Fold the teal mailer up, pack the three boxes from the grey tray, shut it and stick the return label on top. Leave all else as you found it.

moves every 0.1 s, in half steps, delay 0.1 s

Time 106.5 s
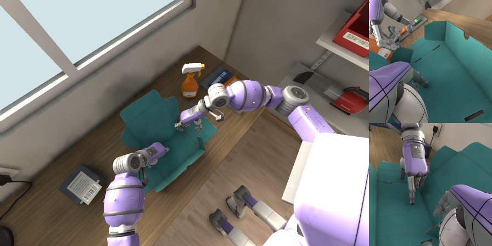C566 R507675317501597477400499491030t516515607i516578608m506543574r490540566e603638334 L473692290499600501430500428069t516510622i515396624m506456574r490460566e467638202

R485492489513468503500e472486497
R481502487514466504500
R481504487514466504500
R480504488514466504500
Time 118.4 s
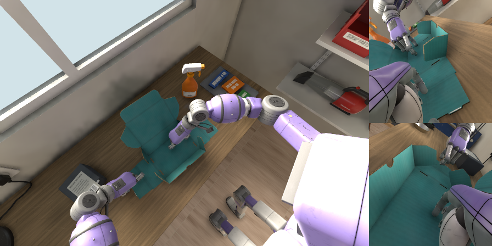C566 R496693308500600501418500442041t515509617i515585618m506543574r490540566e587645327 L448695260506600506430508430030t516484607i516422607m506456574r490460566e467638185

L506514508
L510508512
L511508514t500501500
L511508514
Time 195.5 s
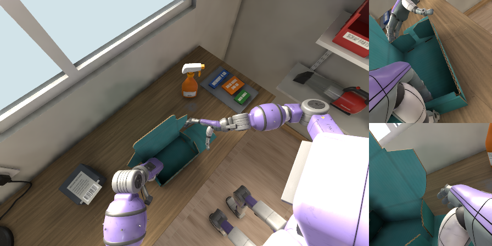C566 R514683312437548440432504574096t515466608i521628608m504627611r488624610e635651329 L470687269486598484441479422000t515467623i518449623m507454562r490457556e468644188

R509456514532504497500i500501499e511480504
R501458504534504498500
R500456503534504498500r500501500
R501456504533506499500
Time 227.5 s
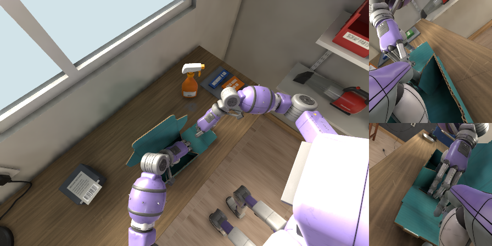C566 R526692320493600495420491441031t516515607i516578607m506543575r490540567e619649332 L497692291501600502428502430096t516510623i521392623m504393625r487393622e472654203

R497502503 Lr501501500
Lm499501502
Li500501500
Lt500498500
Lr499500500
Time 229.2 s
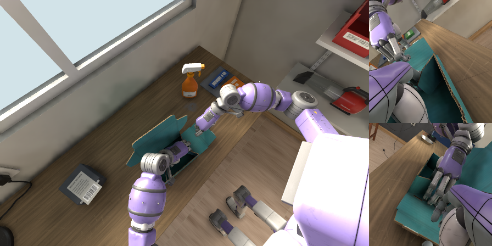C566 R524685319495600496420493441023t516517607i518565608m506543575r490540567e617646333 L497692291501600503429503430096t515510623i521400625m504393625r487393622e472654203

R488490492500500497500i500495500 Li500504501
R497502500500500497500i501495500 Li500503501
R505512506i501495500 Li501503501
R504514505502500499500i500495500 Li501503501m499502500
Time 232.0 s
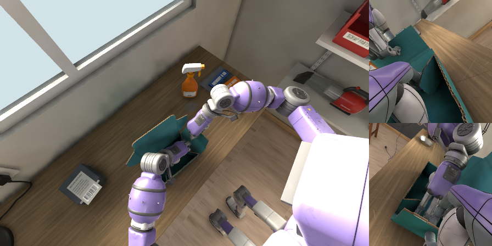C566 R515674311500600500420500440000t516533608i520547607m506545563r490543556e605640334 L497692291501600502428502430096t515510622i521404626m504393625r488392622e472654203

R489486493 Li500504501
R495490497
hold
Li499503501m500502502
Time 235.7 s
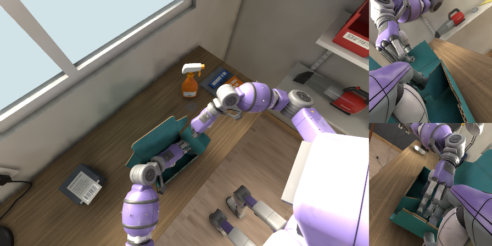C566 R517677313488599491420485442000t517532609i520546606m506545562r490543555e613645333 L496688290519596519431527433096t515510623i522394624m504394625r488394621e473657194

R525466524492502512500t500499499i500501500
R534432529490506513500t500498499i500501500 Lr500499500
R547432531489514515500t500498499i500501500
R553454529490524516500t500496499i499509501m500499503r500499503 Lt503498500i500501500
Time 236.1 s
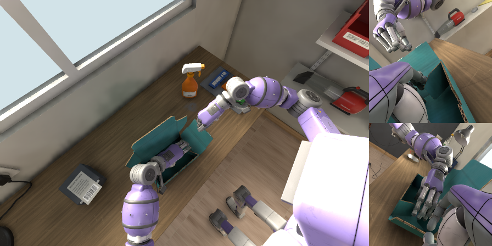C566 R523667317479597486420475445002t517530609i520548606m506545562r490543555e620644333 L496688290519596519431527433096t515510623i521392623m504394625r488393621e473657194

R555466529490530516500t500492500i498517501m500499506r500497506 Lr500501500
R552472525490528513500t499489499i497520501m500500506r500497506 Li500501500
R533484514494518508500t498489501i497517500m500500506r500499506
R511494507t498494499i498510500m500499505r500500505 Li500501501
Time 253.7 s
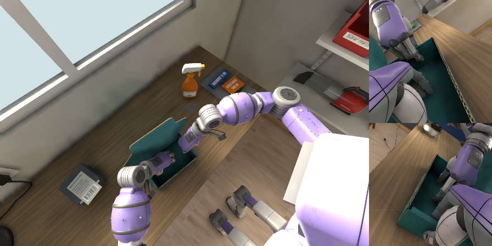C566 R507686299506600505418508443000t514539622i516557623m507545561r490543556e593637331 L481691278503600498431500428059t514489625i521417625m503414625r488415621e470651193

hold
R501526502 Li500499500
Rt503522491i503482492m500500501
R503526503496500501500t501510496i501492497
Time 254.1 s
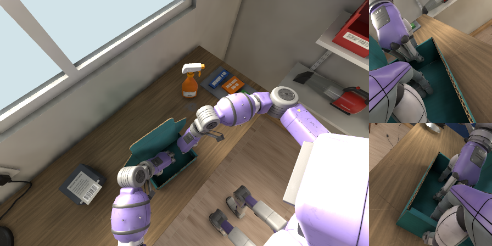C566 R507687299508599507419511443000t514537622i517555622m507545561r490543556e592637331 L481691278503600498431501428059t514489624i521417625m503414625r488415621e470651193

R505528503492500506500t500501500i501500500
R507528505492500509500t500501500i501500500m500500501
R507528505491500508500
R508526506493500504500
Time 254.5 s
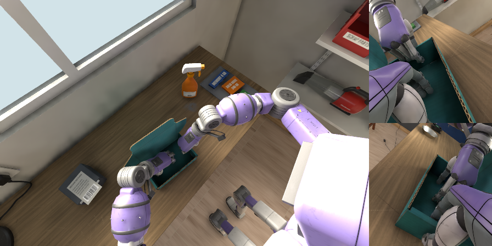C566 R506687298502600503418503442002t514534623i517556622m507546560r490543556e595639331 L481691278503600498431501428059t514489624i521416625m504414625r488415621e470651193

R508526506496502501500t501501501i498509503m499498515r500497510
Rt501506499i498505502m499498513r500497509
Rt501498500i498506502
Rt501497500i499501501m500500511r500500503
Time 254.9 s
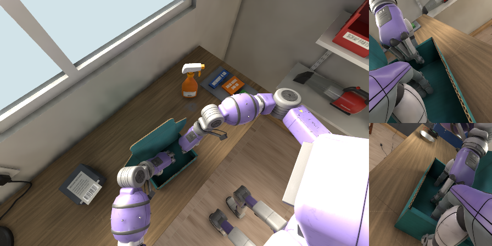C566 R507687299498600501418499443004t514534624i516562624m506544563r490540563e597640332 L481691278503600498431501428059t514489624i521416625m503414625r488415621e470651193

Rt501496501m500500512
Rt501497500i500501500m500501513
R504520505t500496500i500503500m499501514
R504504505m499502514
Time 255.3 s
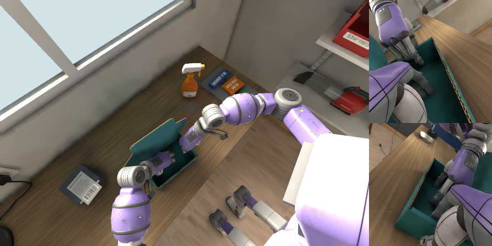C566 R507686299497600500418498443008t515530624i515563625m507542565r490540566e598640332 L481691278503600498431501428059t514489624i521416625m503414625r488415621e470651193

R503484503m499503513e494484502
R498462501m499503510e493472504
R499436498e491462505
R500420500m500501498e493458504 Le499498498
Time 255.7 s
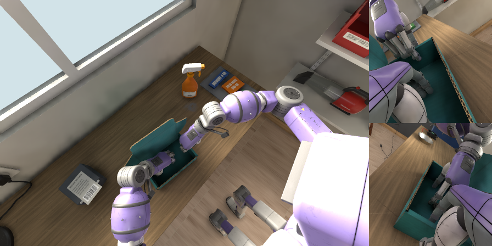C566 R507682299499600500418499443013t515527624i515566626m506544580r490540566e598637333 L481691278503600497431501428059t515489625i521416625m504414625r488415621e470651193

R500440500m500501496e494468502
R498474501m500500496
R498496501
Rm500499498
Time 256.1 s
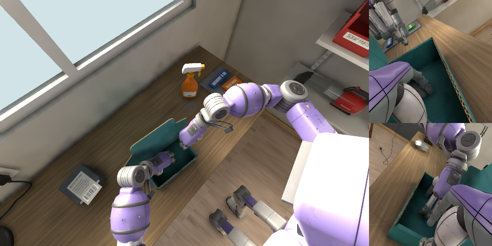C566 R507669299499600500418500443014t515527624i515566626m506545577r490540566e597631333 L481691278503600498431501428059t515489625i521416625m504414625r488415621e470650192

hold
hold
Rm500499499
R500502500
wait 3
Rt500498501i500504501m500499501
Rt500488502i500514502m500499513r500499508
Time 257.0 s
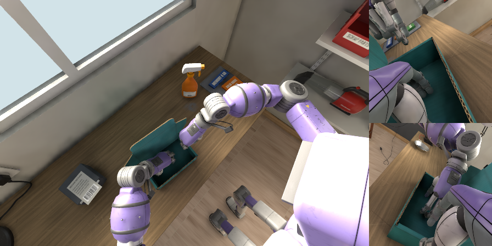C566 R508670299500600500418500443013t515527624i515566626m506544575r490540566e597631333 L481691278503600498431501428059t515489625i521416625m504414625r488415621e470650192

Rt500475501i502526501m499515535r499502529
Rt500470499i504531498m498547545r498531551
Rt500474497m498559532r498558544
Rt500484497i504513497m500538513r499556522
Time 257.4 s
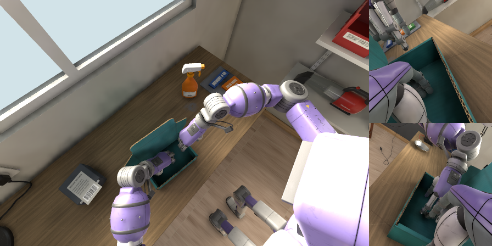C566 R508670299500600500418500443058t515503626i517593627m505561613r489545601e597631333 L481691278503600498431501428059t515489625i521416625m504414625r488415621e470650192

Rm500518500r499536502
Rm500509499r500516498
Rt500501500i500498501m500503500r500504499 Lt500499500i500503500r500507500
R521502522500498500500t500502501i500496502m500499501 L495506494t500494500i500505500m500502501
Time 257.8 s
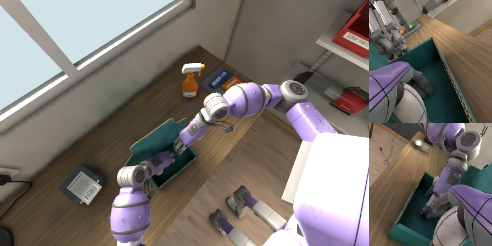C566 R508670299500600500418500443096t515488623i521605624m504603625r488604622e597631333 L481691278503600498431501428059t515489625i521416625m504414625r488415621e470650192

R552504553500494500500t500503501i500497501m500498500r500498500 L490492490497502500500t501489499i500507500m500504500
R572506575500494500500 L491460492t501487499i500507500m500506500
R578504578500494500500 L496422495500502500500t501489498i500507499m500506499r500502500
R576504577499494498500e573496507 L494404492502500499500t500491499i500508499m500506500
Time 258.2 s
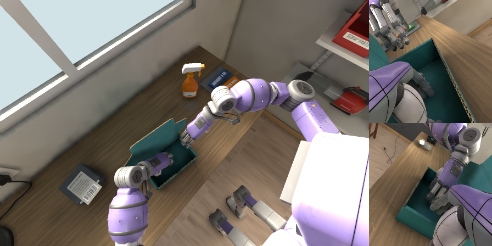C566 R517670308499600500420500441096t515491624i521602625m504603625r488603622e607632335 L479688277503600496430500429044t516479624i521423625m504417625r488421621e469649192

R574504577499494498500 L486408486500498497500t499507501i500498500
R574504577502494499500 L466430471502494493500
R575506578502494499500 L444456451504488489500
R567506569499494498500 L437478443505488488500e502480446
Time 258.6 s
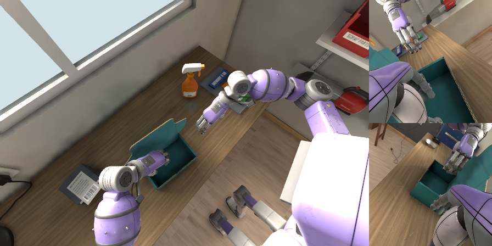C566 R536671327500600500423500436096t515491624i521602625m504603625r488603622e626633335 L474668272507600499432504426042t515481624i521425625m504423625r488423621e468641188

R537502539 L461492465
L487498490502498499500
R500500500502500499500
R499500498
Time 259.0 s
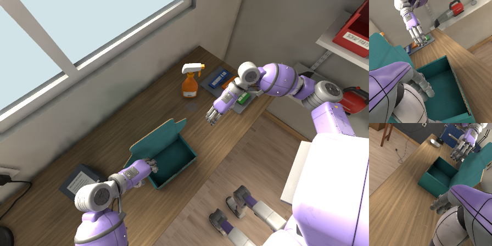C566 R543672334500600499424499435096t515491624i521602625m504603625r488603622e629633335 L467666266511599501436508424044t515483624i521424625m504423625r488423621e468640183

hold
R510500510 L490498490502498499500
R531500531500498500500 L470492473503494495500
R552502553500496500500 L449488454504488492500
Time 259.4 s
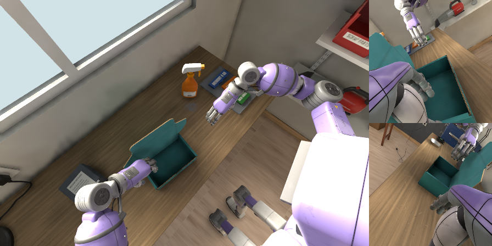C566 R543672335500600500424500435096t515491624i521602625m504603625r488603622e630633335 L466666266511599502436509423044t515483624i521424625m504423625r488423621e468639183

R565504566500494500500 L436486441505486491500
R574504577500494500500 L427484433507486489500
R575504578500494500500e525492495 L427484433507486486500
R575504575502494499500e516492497 L441488447505488488500
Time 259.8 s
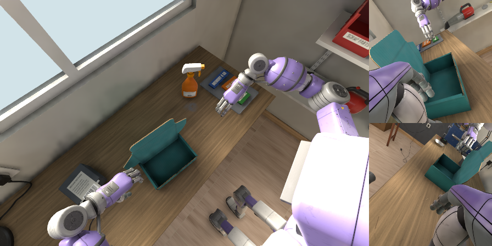C566 R557672348499600500427499432096t515491624i521602625m504603625r488603622e636633333 L453663254518598507445516418044t515483624i521424625m504423625r488423621e469637175

R574504577502494499500e509492498 L470494473
R576506580500494497500e498490501 L492498494
R575506578500494497500
R560504560500496500500
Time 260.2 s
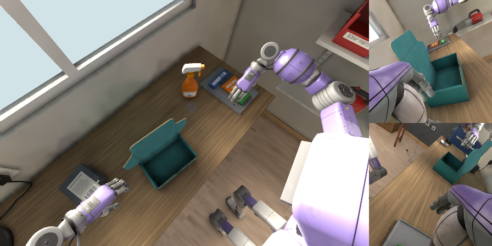C566 R575673366500600500430500428096t515491624i521602625m504603625r488603622e638630333 L446661248523597511450521416044t515483624i521424625m504423625r488423621e469636174

R531502531 L500500500
R506500508
hold
R499500498502500499500
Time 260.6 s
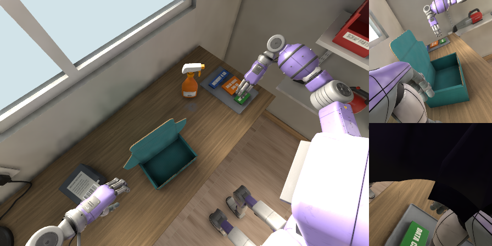C566 R581674372499600499431499427096t515491624i521602625m504603625r488603622e636630334 L446661248523597511450521416044t515483624i521424625m504423625r488423621e469636174

hold
hold
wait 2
R500498503
hold
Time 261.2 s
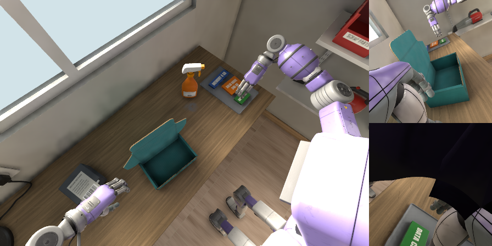C566 R581674372500600500431500427096t515491624i521602625m504603625r488603622e636630334 L446661248523597511450521416044t515483624i521424625m504423625r488423621e469636174

hold
hold
R502542499500498500500
R503582497500496500500
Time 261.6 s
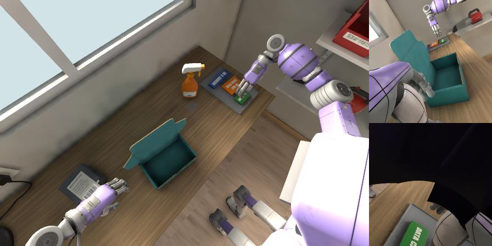C566 R581673372500600500431500427096t515491624i521602625m504603625r488603622e636630334 L446661248523597511450521416044t515483624i521424625m504423625r488423621e469636174

R503584497
R502558499
R502530499
hold
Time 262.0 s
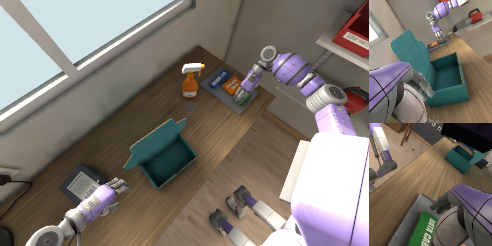C566 R582688372500600500433500426096t515491624i521602625m504603625r488603622e636636333 L446661248523597511450521416044t515483624i521424625m504423625r488423621e469636174

hold
hold
R500502500t500505500i500494500m500494500r500495500
hold
R500504500t500505500i500496500m500494500r500495500
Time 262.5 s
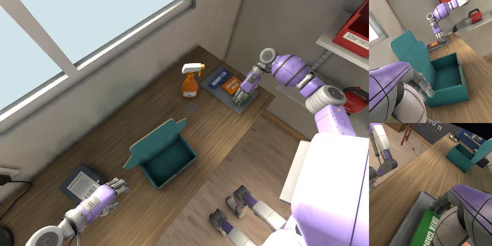C566 R582690372500600500432500426089t515495625i521598626m504599625r488600622e636637333 L446661248523597511450521416044t515483624i521424625m504423625r488423621e469636174

R500506500t500504500i500495500m500494500r500495500
Rt500505500i500495500m500495500r500495500
Rt500501500i500501500m500499500r500495500
Rt500507501i500498500m500499500r500495500
R500498500t500513501i500495501m500498500r500499500
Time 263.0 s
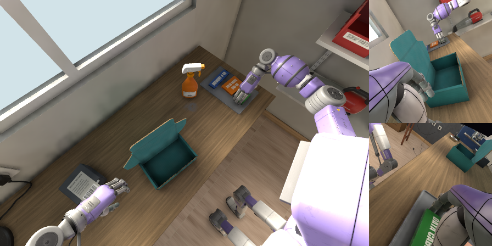C566 R582691372500600500433500426082t515497624i521595625m504595625r488594621e636637333 L446661248523597511450521416044t515483624i521424625m504423625r488423621e469636174

R500482500t500517501i500492501m500496500r500498500
R499462498
R495432497t500516501i500491501m500494501e507470502
R488412489e508460504
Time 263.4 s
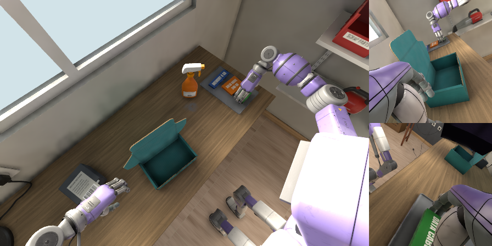C566 R581683371500600500433500426079t516500624i521594626m504594625r488594621e637634333 L446661248523597511450521416044t515483624i521424625m504423625r488423621e469636174

R468422467500502500500m500494500e511470501
R444450445500504500500t499516501r500497500
R428474432500504500500
R425490427500504500500
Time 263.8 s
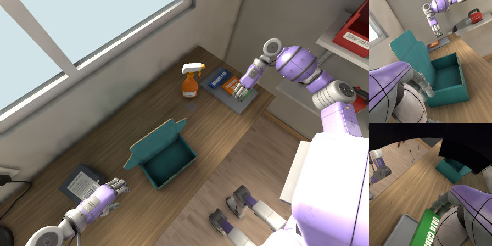C566 R571671361500600501431501428079t515500625i521594626m504594625r488593621e638630333 L446661248523597511450521416044t515483624i521424625m504423625r488423621e469636174

R426498426498504501500
R425500425498504501500
R425500425498504501500e475504505
R425498427498504501500e467498507
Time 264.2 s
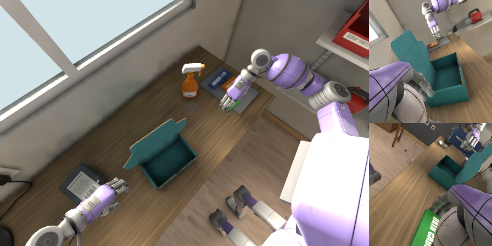C566 R556671347500600500429501429079t515500625i521594626m504594625r488593621e636632334 L446661248523597511450521416044t515483624i521424625m504423625r488423621e469636174

R425498427498504501500
R425500425500504500500
R425500425500504500500
R423498426498504501500
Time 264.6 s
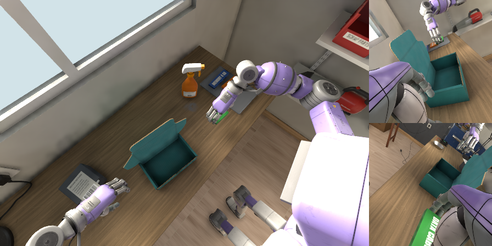C566 R540670332501600500427501432079t515500625i521593626m504594625r488593621e627632335 L446661248523597510450521416044t515483624i521424625m504423625r488423621e469636174

R423498426498506501500e442500502
R426498426e438494500
R427498428501504502500
R426498426501504502500
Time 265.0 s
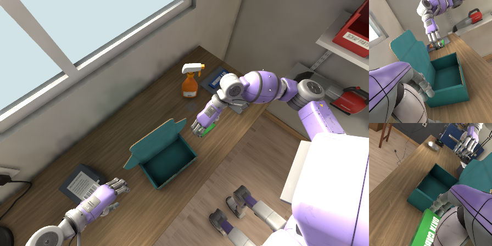C566 R523670316501600500425500434079t515500625i521593626m504594625r488593621e614632336 L446661248523597510450521416044t515483624i521424625m504423625r488423621e469636174

R425498427498504501500
R423500426498504501500e421494482
R426500426501504502500
R426498426501504502500
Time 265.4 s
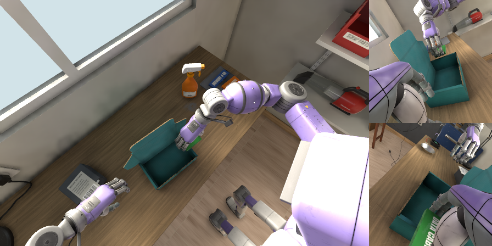C566 R505670298500600500422500437079t515500625i521593626m504594625r488593621e593631332 L446661248523597510450521416044t515483624i521424625m504423625r488423621e469636174

R425498425500504500500
R426504429500504500500
R436532451500504503500e441508466
R451562475
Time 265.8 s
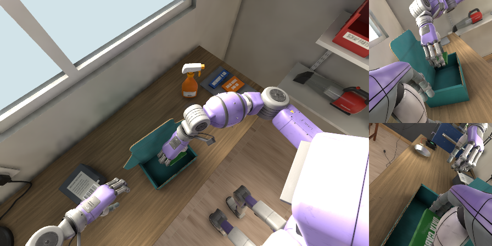C566 R491671285501600500421501439079t515500625i521594626m504594625r488593621e579631326 L446661248523597510450521416044t515483624i521424625m504423625r488423621e469636174

R472584494
R488588502
R498564504
R501540502
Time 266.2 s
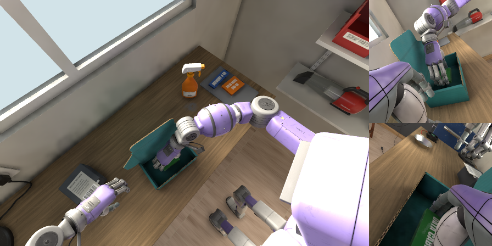C566 R485687284500600500420500439079t515500625i521593626m504594625r488593621e574639321 L446661248523597511450521416044t515483624i521424625m504423625r488423621e469636174

R503518500
hold
R500500500
hold
Rt499512501i499494501m500496500
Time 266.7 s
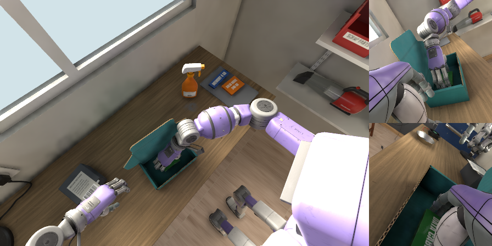C566 R485691284500600500420500439081t515498624i521594626m504594625r488594621e574642321 L446661248523597511450521416044t515483624i521424625m504423625r488423621e469636174

Rt500504500i500498500m500499500r500499500
Rt500499500i500501500m500501500r500501500
Rt500499500i500501500m500501500r500502500
Rt500499500i500502500m500502500r500502500
Rt500499500i500502500m500503500r500503500
Rt500496500i500504500m500505500r500506500
Ri500504500
hold
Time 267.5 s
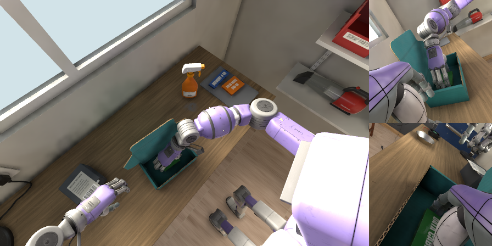C566 R485691284500600500420500439092t515493624i521600626m504600625r487601621e574642321 L446661248523597511450521416044t515483624i521424625m504423625r488423621e469636174

hold
R500498500
R500488500
R500474500
R500448500e495464507
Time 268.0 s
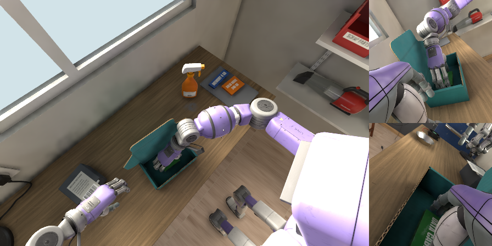C566 R485689284500600500420500439093t515493624i521600626m504600625r487601621e574641321 L446661248523597511450521416044t515483624i521424625m504423625r488423621e469636174

R500430500
R500450500
R500482500
hold
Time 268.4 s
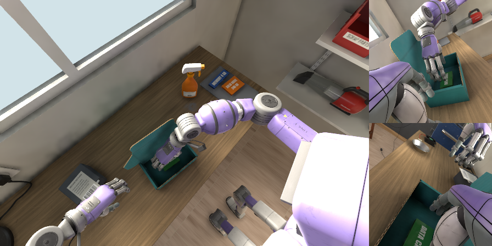C566 R486678284499600500420500439093t515493624i521600626m504600625r487601621e574635322 L446661248523597511450521416044t515483624i521424625m504423625r488423621e469636174

hold
R521468503500508500500t500502500i500498500m500499500r500498500
R544442513500516500500t500505501
R562454534500524500500t500502500
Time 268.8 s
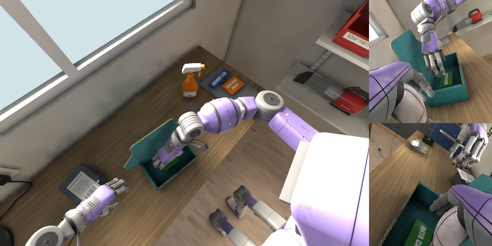C566 R488674285499600500418500443090t515494624i521599626m504600625r487600621e575633324 L446661248523597511450521416044t515483624i521424625m504423625r488423621e469636174

R573482554499532498500
R576498564499536498500t500499500e593488540
R578500566499536498500
R580498566502538499500
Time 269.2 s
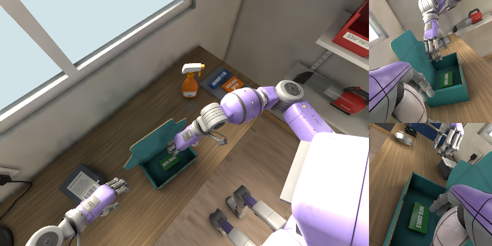C566 R506670298500600500406499467089t515495625i521598626m504599625r487599621e598629334 L446661248523597511450521416044t515483624i521424625m504423625r488423621e469636174

R578498566502536499500
R576498564499536498500
R578498566499536498500e599490507
R577498568500536500500
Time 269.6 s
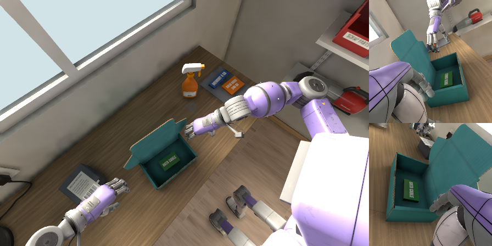C566 R521669310500600500400500491089t515495625i521598626m504599625r487599621e613628336 L446661248523597511450521416044t515483624i521424625m504423625r488423621e469636174

R574500571502536499500
R571502579500536497500
R562502584499532498500
R554504588500530500500
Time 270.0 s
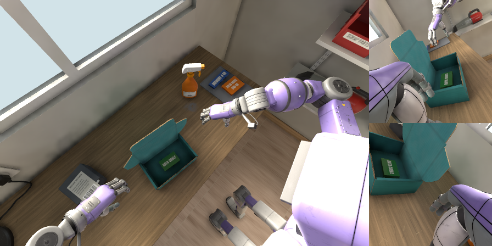C566 R537669325500600500401500517089t515495625i521598626m504599625r487599621e633627335 L446661248523597511450521416044t515483624i521424625m504423625r488423621e469636174

R549506594500528500500e553492485
R544506594500526500500
R545504598502528499500
R544506594502526499500
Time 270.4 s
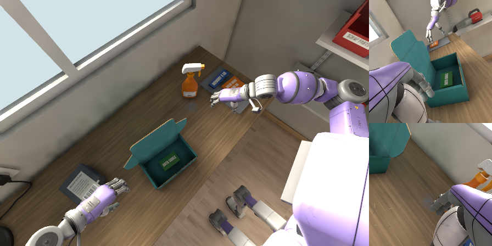C566 R548670345499600500407500537089t515495625i521598626m504599625r487599621e644626331 L446661248523597511450521416044t515483624i521424625m504423625r488423621e469636174

R545506598500526500500
R545506598500526500500
R543506596502526499500
R543506596502528499500
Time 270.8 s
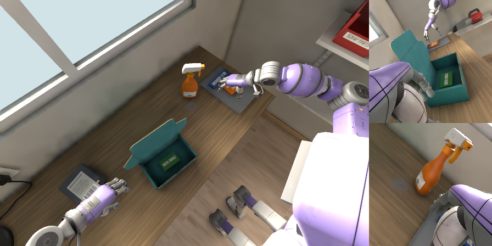C566 R557672366500600499416500554089t515495625i521598626m504599625r487599621e649627330 L446661248523597511450521416044t515483624i521424625m504423625r488423621e469636174

R543506596500528500500e500498500
R543506596500526500500e493494504
R540506592503524500500
R525504555503516500500
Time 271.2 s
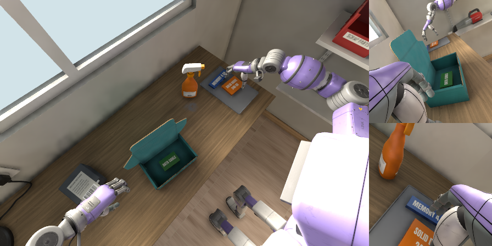C566 R567673387500600499429501570089t515495625i521598626m504599625r487599621e648626330 L446661248523597511450521416044t515483624i521424625m504423625r488423621e469636174

hold
hold
hold
R500542500
